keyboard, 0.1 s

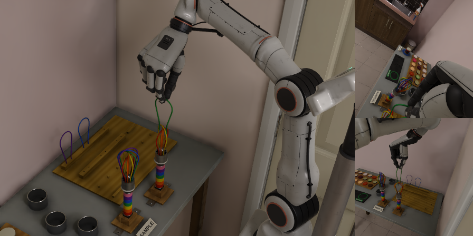R 24 994 1331, 0 100 1, -63 0 -77, 0, tips 21 56 176, 23 77 178, 9 63 94, -14 59 84, -31 57 76. Base. Camera 1395, 4 63 78, 100 -6 0

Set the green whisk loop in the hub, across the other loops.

> f15
